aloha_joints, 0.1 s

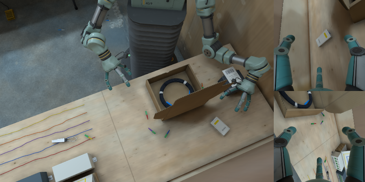R joints 28 27 -10 129 91 -113 95, 503 -142 211, 54 55 -64, 84 -38 38, 136, tips 0 -76 147, 65 38 147, -66 38 147. L joints 27 18 46 92 87 -123 47, 545 469 122, 74 -33 -58, -62 -68 -40, 142, tips 0 80 147, 69 -40 147, -69 -40 147. Torso joints 426. Base. Camera 913 -25 1243, -33 -3 -94, -10 100 0
[0.464, 0.315, 0.797, 1.608, 1.520, -2.143, 0.818, 1.00, 0.000, 0.080, 0.147, 0.069, -0.040, 0.147, -0.069, -0.040, 0.147, 0.481, 0.463, -0.173, 2.243, 1.592, -1.974, 1.654, 0.96, 0.000, -0.076, 0.147, 0.065, 0.038, 0.147, -0.066, 0.038, 0.147, 0.426, 0.000, 0.000, 0.000]

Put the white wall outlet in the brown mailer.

[0.629, 0.364, 0.714, 1.284, 1.466, -2.111, 0.603, 1.00, 0.000, 0.080, 0.147, 0.070, -0.040, 0.147, -0.070, -0.040, 0.147, 0.480, 0.463, -0.172, 2.243, 1.592, -1.973, 1.653, 0.96, 0.000, -0.076, 0.147, 0.066, 0.038, 0.146, -0.066, 0.038, 0.146, 0.427, 0.000, 0.000, 0.000]
